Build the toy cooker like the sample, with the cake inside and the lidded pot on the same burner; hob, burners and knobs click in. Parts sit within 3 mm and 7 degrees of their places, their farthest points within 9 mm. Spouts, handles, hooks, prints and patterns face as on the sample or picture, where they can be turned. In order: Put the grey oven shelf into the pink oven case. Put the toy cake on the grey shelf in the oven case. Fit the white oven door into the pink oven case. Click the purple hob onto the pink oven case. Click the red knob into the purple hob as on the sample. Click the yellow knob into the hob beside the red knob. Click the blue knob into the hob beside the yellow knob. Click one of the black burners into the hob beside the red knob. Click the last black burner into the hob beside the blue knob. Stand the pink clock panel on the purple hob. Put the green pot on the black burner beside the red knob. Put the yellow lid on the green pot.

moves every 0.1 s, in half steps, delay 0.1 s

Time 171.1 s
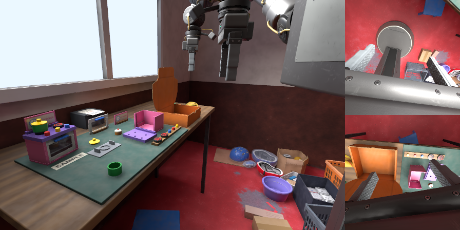C516 R524507459500600500485500401110e577409479 L535507362500600500515500599110e517407309

hold
B500500504
B501500513
B502500527
R496500497 L498500496 B502500542
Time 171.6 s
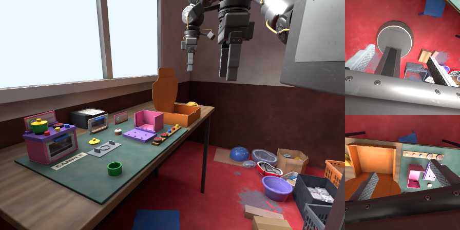C516 R522507457500600500487500401110e576409478 L535507361500600500513500599110e518407308

B503500554
R498498495 B503500564
R498498494 B504500571
B504500576
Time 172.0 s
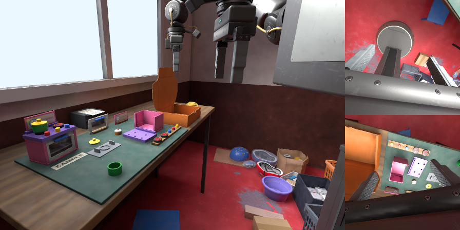C516 R502507441500600500503500400110e555409472 L531507348500600500496500600110e522407295

B505500578
L500500498 B504500579
B504500577
B504500570
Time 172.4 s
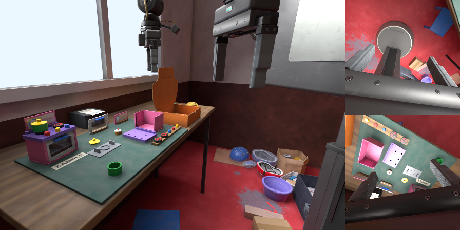C516 R481507414500600500525500403110e525409455 L529507330500600500474500597110e533407276

B504500564
B503500553
R502500504 B502500541
L502500504 B502500528
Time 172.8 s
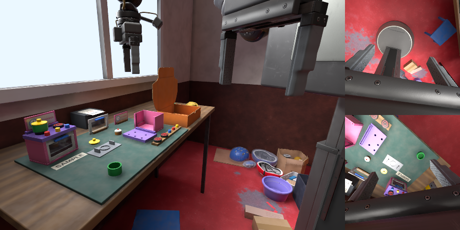C516 R469507390500600500542500409110e504409437 L531507315500600500458500591110e545407263

B501500514
R501500504
R501500504 L500498502
hold
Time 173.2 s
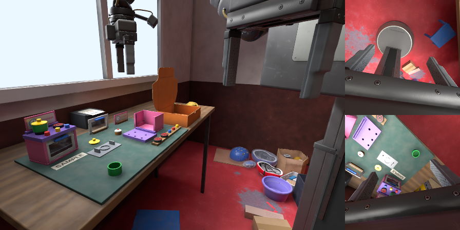C516 R467507385500600500545500411110e499409432 L532508313500600500455500589110e548407260

hold
hold
hold
R500504500 L500504500
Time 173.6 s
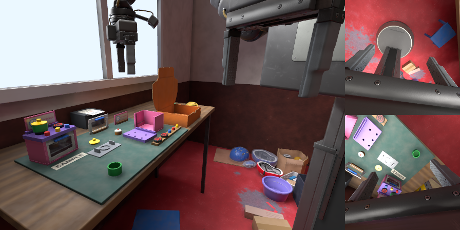C516 R467507385500600500545500411110e499409433 L532507313500600500455500589110e548407260

R500514500e500514500 L500514500e500514500
R500526500e500528500 L502526500e500528500
R500540500e502540500 L500540500e502540500
R500548500e500546500 L500548500e498546500
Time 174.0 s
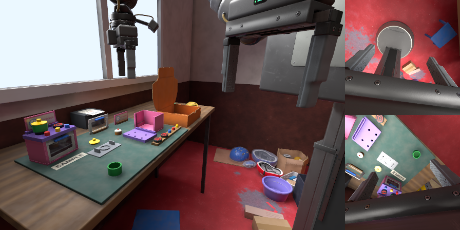C516 R467510385500600500545500411110e499412432 L532511313500600500455500589110e548410260

R502556500e496552499 L500556500e496554501
R500554500e496550499 L500554500e496552499
R500548500e498548500 L500548500e498548500
R500544500e500544500 L500544500e500544500
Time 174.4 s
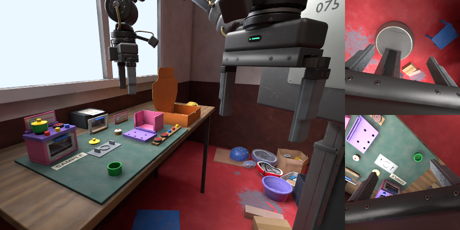C516 R467521386500600500545500411110e498422432 L532522313500600500455500589110e547420260

R500544498e500544500 L502544500e500544500
R500544498e500546500 L502546498e500546500
R500546500e500546500 L500546498e500546500
R500542500e502544500 L498542500e502544498
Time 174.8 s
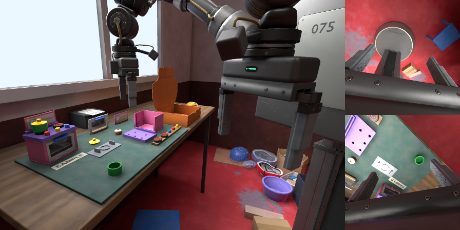C516 R467530385500600500545500411110e498431432 L532531313500600500455500589110e547429260

R500544500e502546500 L500544500e500544500
R500544500e500546500 L502546500e500546500
R502546500e500546500 L502546500e500546500
R500544500e500546500 L500544500e500546500
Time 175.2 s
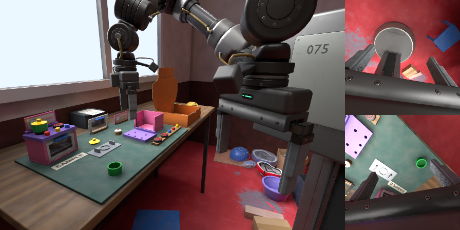C516 R467539385500600500545500411110e498440432 L532540313500600500455500589110e547438260

R500544500e500546500 L500544500e502544500
R500538500e502542500 L500540500e504542499
R502530500e506538501 L500530500e506536499
R502518500e506524501 L500518500e506522497
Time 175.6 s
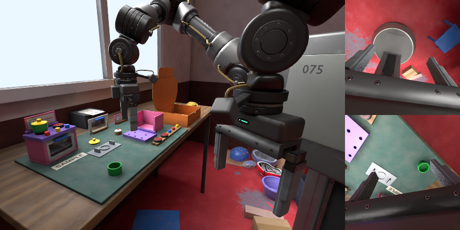C516 R467548386500600500545500411110e498449432 L532548313500600500455500589110e547446260

hold
hold
hold
hold
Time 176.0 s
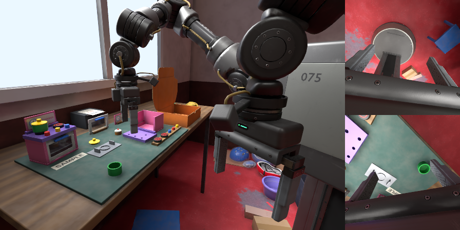C516 R467549386500600500545500411110e499452433 L532550313500600500455500589110e548449260

hold
R498502500500492500484
R494504503500484500500
R485510508500468500500
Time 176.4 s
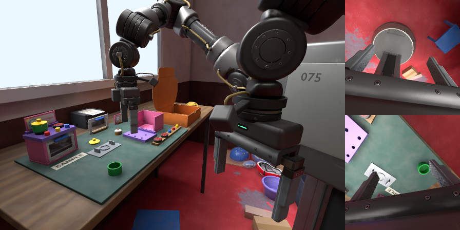C516 R467549386500600500548500412098e499452433 L532550313500600500455500589110e548449260

R478514511500452500500
R474516514500440500500
R471516516500434500500
R469516516500430500500
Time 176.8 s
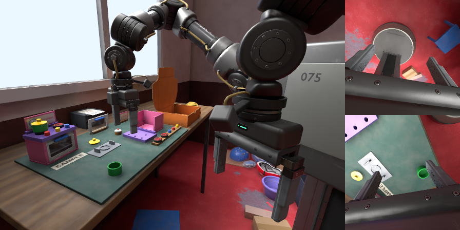C516 R463552388500600500574500433094e498453432 L532550313500600500455500589110e548449260

R469518516500428500500
R469518516500428502500
R469518518500428502500
R469516516500428500500
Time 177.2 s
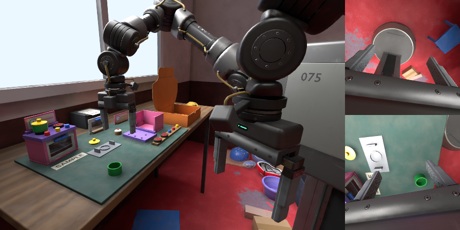C516 R456555391500600500597500476094e496455431 L532550313500600500455500589110e548449260

R471516516500430500500
R469516516500430502500
R469518518500428502500
R469518516500428500500
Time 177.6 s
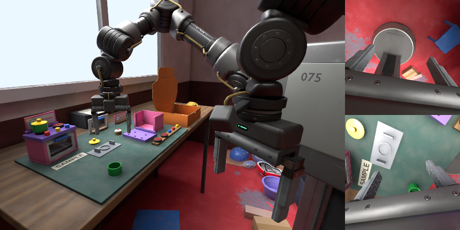C516 R450559395500600500597500524094e493456429 L532550313500600500455500589110e548449260

R469516516500430500500e485514492
R469516516500430500500e484520500
R469516518500430502500e486518498
R473516516500434502500e487510490
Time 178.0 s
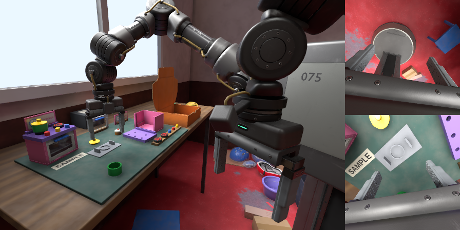C516 R444562398501600500574500567094e491458427 L532550313500600500455500589110e548449260

R476512513500442502500e490504486
R483508508500458500500e493502489
R489504507500472500500
R495502503
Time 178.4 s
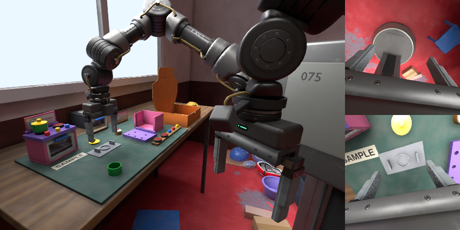C516 R440565400501600500546500589094e488460425 L532550313500600500455500589110e548449260

R498500502500496502500 L500498500
hold
hold
hold
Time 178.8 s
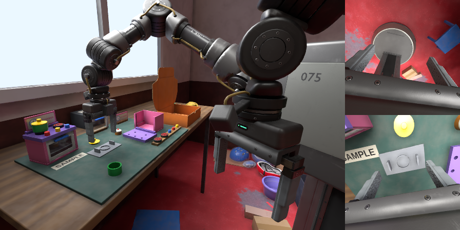C516 R439565401500600500543501590094e488460425 L532550313500600500455500589110e548449260

R502512500
R502526500502500500500
R502538500
R500542500
R502538500
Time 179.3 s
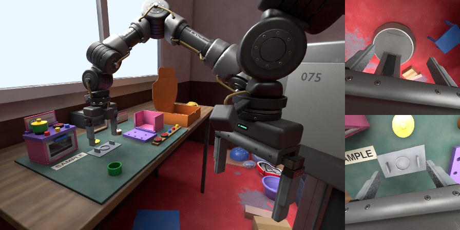C516 R440569401500600500543500590094e487462424 L532550313500600500455500589110e548449260

R502530500
R502518500
hold
hold
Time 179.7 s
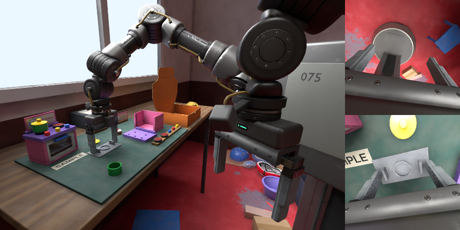C516 R440575401500600500543500590094e484466424 L532550313500600500455500589110e548449260

R500498500500500500478
hold
R500500500
hold
hold
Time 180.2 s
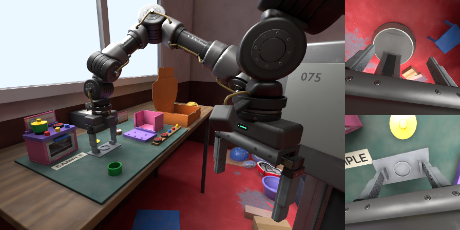C516 R440575401500600500543500590076e484466424 L532550313500600500455500589110e548449260

hold
R500500500500500500495
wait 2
R502488502500498500500
R505474507500492500500
R516456527500478500500
R532448549500462500500
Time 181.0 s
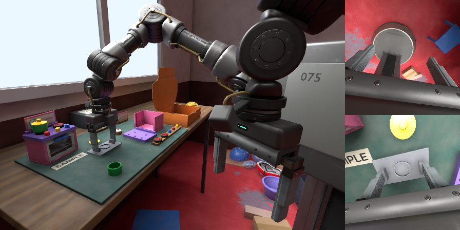C516 R440573401500600500541500591076e486464425 L532550313500600500455500589110e548449260

R543444567500448500500
R548446575500442498500
R549448580500438498500
R551452582500436498500
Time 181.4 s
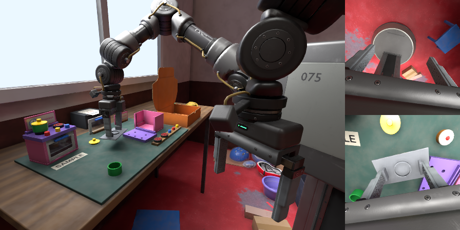C516 R447563413499600500510500599076e496456434 L532550313500600500455500589110e548449260

R551456582502436500500
R553458584502436500500
R553460584500436498500
R551464584500436498500
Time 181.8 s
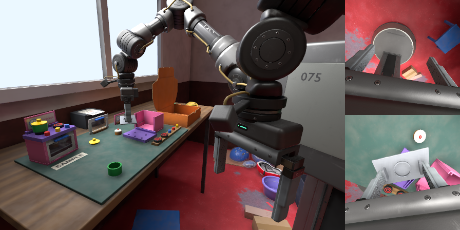C516 R457554429499600500467500594076e511449443 L532550313500600500455500589110e548449260

R551468582502436498500e565480527
R551470582502434500500e564488531
R548478577500438500500
R543486571500446500500
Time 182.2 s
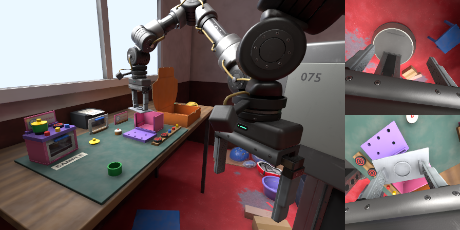C516 R468547446500600500430500571076e524445450 L532550313500600500455500589110e548449260

R531494551502460498500
R520498531502474498500
hold
R503500505500496500500
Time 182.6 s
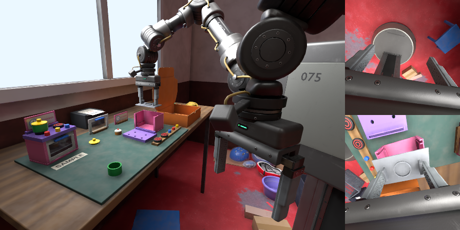C516 R474545457500600500412500547076e531444452 L532550313500600500455500589110e548449260

hold
hold
hold
hold
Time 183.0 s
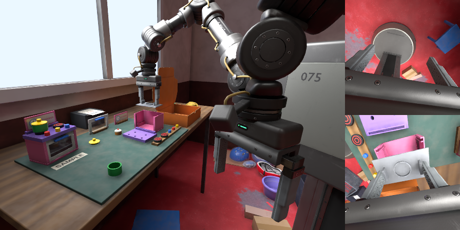C516 R475546458500600500411500546076e531444452 L532550313500600500455500589110e548449260

R500510498
R500522498
R500536498
R498542500
R498538500
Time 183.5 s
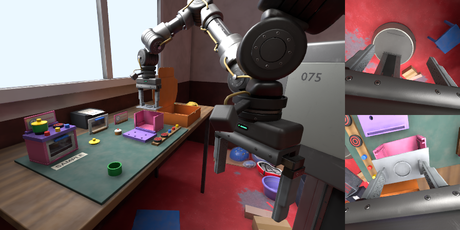C516 R475549457500600500411500546076e530446453 L532550313500600500455500589110e548449260

R500528500
R502518498
R502514498
hold
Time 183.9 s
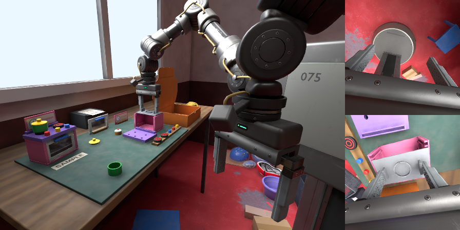C516 R474555457500600500411499546076e528449455 L532550313500600500455500589110e548449260

hold
hold
hold
hold
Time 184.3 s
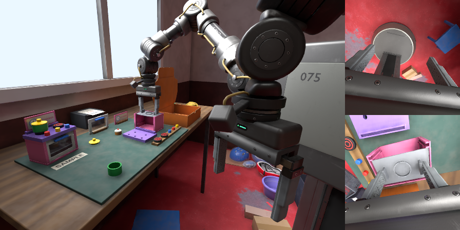C516 R474557457500600500411500546076e527450456 L532550313500600500455500589110e548449260

hold
R500512500
R500522500
R500536500
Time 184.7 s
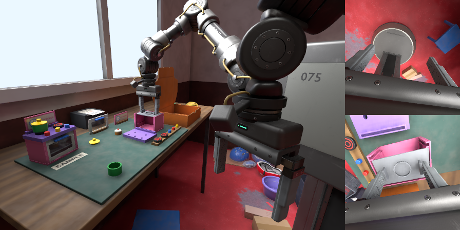C516 R475557457500600500411500546076e527450456 L532550313500600500455500589110e548449260

R500542500
R500542500
R500538498
R500528498
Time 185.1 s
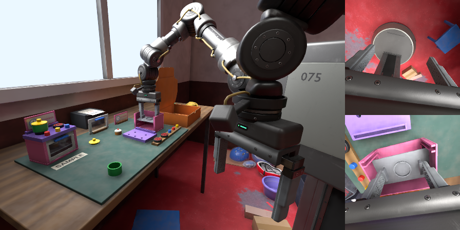C516 R475565457500600500411500546076e524455458 L532550313500600500455500589110e548449260

R502520500500500500510
R502508500500500500505
hold
hold
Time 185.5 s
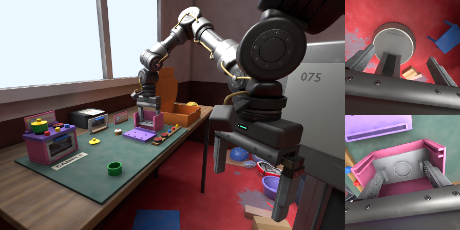C516 R475570457500600500411500546085e523458460 L532550313500600500455500589110e548449260

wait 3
R500500500
hold
hold
R500484500
R500464500
R500436498
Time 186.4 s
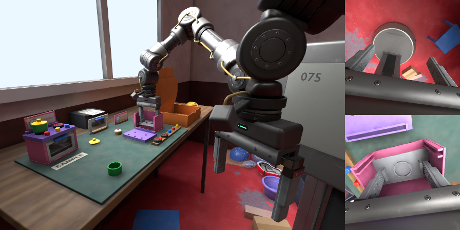C516 R475569457500600500411500546081e523457459 L532550313500600500455500589110e548449260

R498418498
R493408495
R481414489500500500465
R446454466
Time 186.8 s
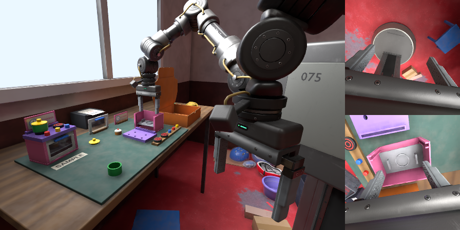C516 R474554457500600500411500546081e528449455 L532550313500600500455500589110e548449260

R412500447500502500500
R397546439
R399568441500502500500
R409578447
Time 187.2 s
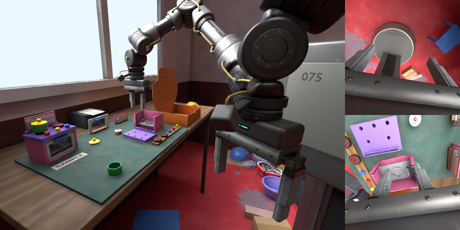C516 R460551448500600500411500546046e516449448 L532550313500600500455500589110e548449260

R420574452500502502500
R441558463
R461538476500502502500
R480518487
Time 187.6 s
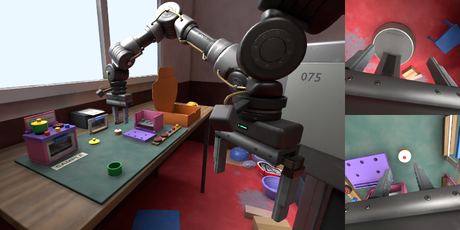C516 R444565439501600501412500547046e498460441 L532550313500600500455500589110e548449260

hold
hold
hold
hold
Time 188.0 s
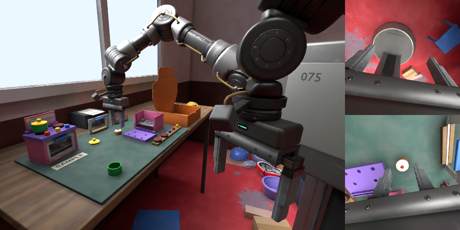C516 R441568437500600500412500548046e496462440 L532550313500600500455500589110e548449260

R500508500
R502518500
R502528500
R500532500
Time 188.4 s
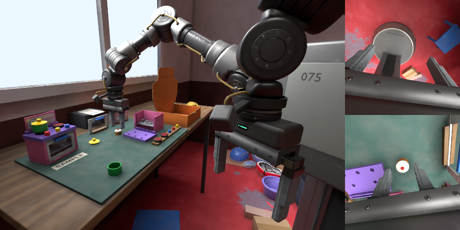C516 R441570437500600500412500548046e496463440 L532550313500600500455500589110e548449260

R500528500
R500522498
R500512498
hold
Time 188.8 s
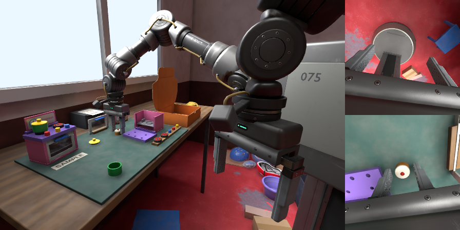C516 R441575437500600500412500548046e494466441 L532550313500600500455500589110e548449260

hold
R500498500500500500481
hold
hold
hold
